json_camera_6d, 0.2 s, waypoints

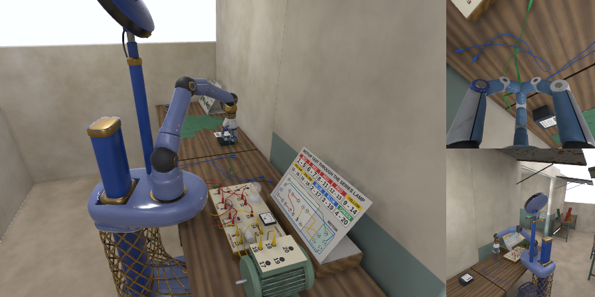R 42 -47 1501, -1 88 48, -66 -36 66, 0, tips 0 -9 133, 6 4 132, -5 4 133. Base. Camera 909, 1 -88 -48
{"arm": {"position": [0.042, -0.047, 1.501], "rotation": [-0.750, 0.314, -0.582, -0.662, -0.363, 0.656], "gripper": 0.000, "thumb": [0.000, -0.009, 0.133], "index": [0.006, 0.004, 0.132], "middle": [-0.005, 0.004, 0.133]}, "base": [0.000, 0.000, 0.000]}

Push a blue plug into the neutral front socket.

{"arm": {"position": [0.043, -0.087, 1.478], "rotation": [-0.749, 0.309, -0.586, -0.662, -0.360, 0.657], "gripper": 0.000, "thumb": [0.000, -0.002, 0.128], "index": [-0.003, -0.001, 0.125], "middle": [0.003, -0.002, 0.125]}, "base": [0.000, 0.000, 0.000]}
